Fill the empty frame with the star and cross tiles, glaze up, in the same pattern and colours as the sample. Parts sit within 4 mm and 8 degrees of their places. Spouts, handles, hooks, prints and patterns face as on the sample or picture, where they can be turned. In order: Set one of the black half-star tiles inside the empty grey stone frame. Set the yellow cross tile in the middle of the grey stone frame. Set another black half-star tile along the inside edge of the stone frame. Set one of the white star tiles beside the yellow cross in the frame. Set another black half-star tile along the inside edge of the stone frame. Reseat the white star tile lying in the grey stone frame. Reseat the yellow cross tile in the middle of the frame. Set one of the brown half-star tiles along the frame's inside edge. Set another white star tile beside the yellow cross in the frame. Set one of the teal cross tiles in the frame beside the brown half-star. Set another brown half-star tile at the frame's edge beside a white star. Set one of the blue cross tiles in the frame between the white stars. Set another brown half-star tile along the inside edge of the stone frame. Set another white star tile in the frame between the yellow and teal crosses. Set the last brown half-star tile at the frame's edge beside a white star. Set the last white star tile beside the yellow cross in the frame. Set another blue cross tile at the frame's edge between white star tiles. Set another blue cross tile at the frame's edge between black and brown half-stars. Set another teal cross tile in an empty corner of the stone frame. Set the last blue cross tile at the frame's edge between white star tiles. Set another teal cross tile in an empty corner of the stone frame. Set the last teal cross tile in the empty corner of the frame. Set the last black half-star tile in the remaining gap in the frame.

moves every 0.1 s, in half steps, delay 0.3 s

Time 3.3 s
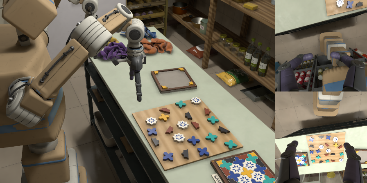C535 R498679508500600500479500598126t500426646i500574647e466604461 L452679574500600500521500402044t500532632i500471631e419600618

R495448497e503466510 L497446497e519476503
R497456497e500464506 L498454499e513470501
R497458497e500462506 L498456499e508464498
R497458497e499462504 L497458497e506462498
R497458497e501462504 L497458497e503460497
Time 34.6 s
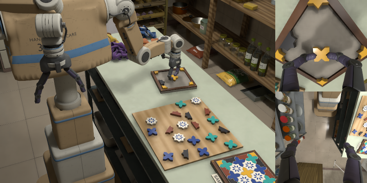C535 R438654461500600500591500541126t500426646i500574647e387583479 L553758646500600500553500585027t500523630i500480631e502695603

Lt500501500i500499500
Lt500504500i500497500
L498496501i500496500
L498490501t500502500
L499480498i500497500
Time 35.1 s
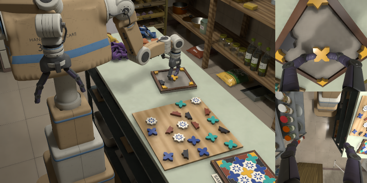C535 R438654461500600500591500541126t500426646i500574647e387583479 L553759646500600500553500585027t500523630i500480630e501695603

L498474492
L498468478499498498500
L499470459499496498500t500505500i500495500
L501474429500492500500i500494500
L502482408500490500500i500495500
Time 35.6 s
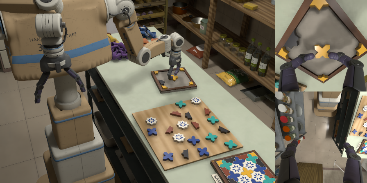C535 R438654461500600500591500541126t500426646i500574647e387583479 L553755645500600500553500585035t500526630i500475631e502696602

L501490400500490500500
L501496400498492501500
L500498396498492501500
L499498401498490501500
L501498398498490501500
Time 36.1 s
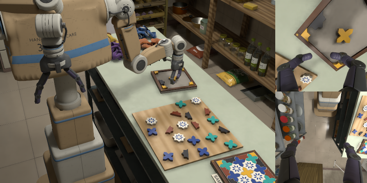C535 R438654461500600500591500541126t500426646i500574647e387583479 L554750622500600501546499589045t500531630i500469631e497699589

L501498398498492501500
L499498399498490499500
L498496397498490499500
L497496399498492501500
L497498399498492501500
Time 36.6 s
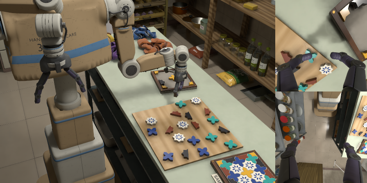C535 R438654461500600500591500541126t500426646i500574647e387583479 L554750594500600501539499592046t500531630i500469631e489700581

L497498401498490501500
L499496399498490499500
L497496399498490499500
L496498397498490501500
L494498398498490501500
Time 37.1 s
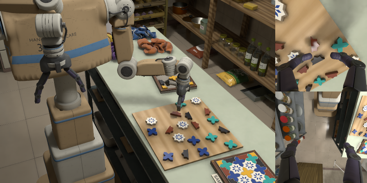C535 R438654461500600500591500541126t500426646i500574647e387583480 L554750566500600501530499595046t500531630i500469631e488700579

L494496398498490501500
L496496402498492499500
L494496398498492499500
L493496400498490501500
L494496398498490501500
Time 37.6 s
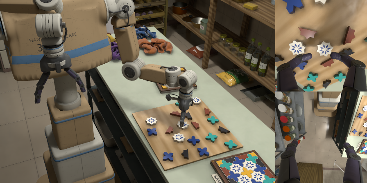C535 R438654461500600500591500541126t500426646i500574647e387583479 L553750537500600501521499598046t500531630i500469631e495698574

L493500400498492501500
L494504402498492499500
L494510417498492499500
L494516435498494501500
L494518456498496501500
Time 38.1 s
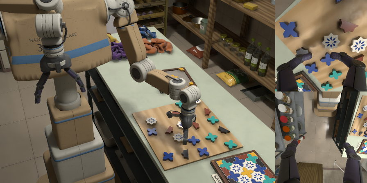C535 R438654461500600500591500541126t500426646i500574647e387583479 L552751509500600501513499599046t500531630i500469631e505692561

L496516476
L497512490
L498508499
L496502501
L497500503
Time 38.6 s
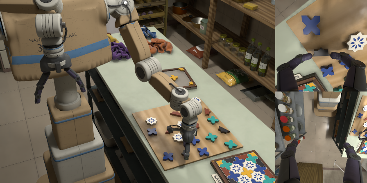C535 R438654461500600500591500541126t500426646i500574647e387583479 L552756495500600501508499600046t500531630i500469631e511684549

hold
hold
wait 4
L497494503
hold
hold
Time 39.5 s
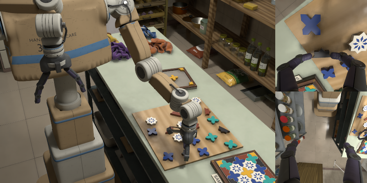C535 R438654461500600500591500541126t500426646i500574647e387583479 L552758495500600500508500600046t500531630i500469631e511683548

L496496501
hold
L497502503499498498500
L497506503499496498500t500493500i500505500
L495504504500496500500
L497500503t500494500i500505500
Lt500499500i500505500
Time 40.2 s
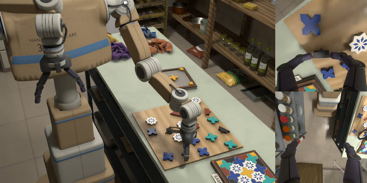C535 R438654461500600500591500541126t500426646i500574647e387583479 L552759496500600500508500600045t500531630i500469631e511683549

Lt500501500i500503499
Lt500499499i500506498
L497496503t500498499
L497490503t500497499
L497482503t500496499
L495474505i500505498
L497468511500504500500t500495499i500506498
